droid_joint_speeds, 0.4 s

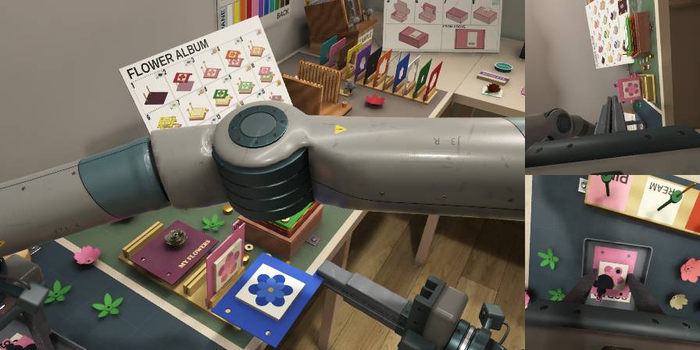R joints 83 -14 -107 32 -81 76 -139, 728 111 19, 0 0 -100, -10 99 0, 73. L joints 35 -10 -103 113 -60 -114 -20, 421 -178 149, 100 -8 0, 0 0 -100, 1. Torso joints 696. Base. Camera 263 238 631, 43 -68 -59, -83 -55 2

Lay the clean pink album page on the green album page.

[0.06, 0.03, 0.02, 0.07, 0.01, 0.03, 0.03, 0.43, 0.00, 0.00, 0.00, 0.00, 0.00, 0.00, 0.00, 0.98, 0.000, 0.000, 0.000, 0.000]
